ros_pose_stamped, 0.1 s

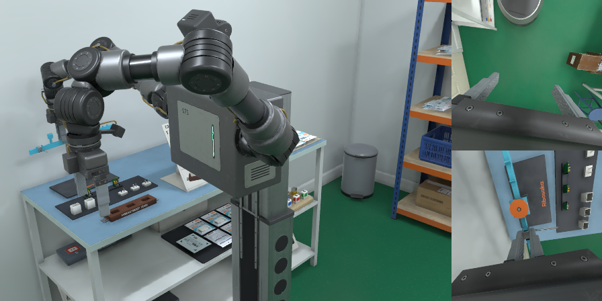R 291 -795 1026, -1 -1 -100, -18 98 0, 13. L 545 204 1232, 0 0 -100, 0 100 0, 110. Base. Camera 853 1096 1703, -56 -74 -38, -80 61 -2
right_pose: {position: {x: 0.2906, y: -0.7946, z: 1.0263}, orientation: {x: 0.088, y: -0.996, z: 0.002, w: 0.008}}
right_gripper: {position: 0.0128}
left_pose: {position: {x: 0.5447, y: 0.2036, z: 1.2316}, orientation: {x: 0.000, y: -1.000, z: 0.000, w: 0.000}}
left_gripper: {position: 0.1100}
base: {forward: 0.0000, left: 0.0000, turn_left: 0.000}

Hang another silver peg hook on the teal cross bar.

right_pose: {position: {x: 0.2911, y: -0.7940, z: 1.0211}, orientation: {x: 0.088, y: -0.996, z: 0.002, w: 0.008}}
right_gripper: {position: 0.0000}
left_pose: {position: {x: 0.5448, y: 0.2038, z: 1.2315}, orientation: {x: 0.000, y: -1.000, z: 0.000, w: 0.000}}
base: {forward: 0.0002, left: 0.0000, turn_left: 0.000}
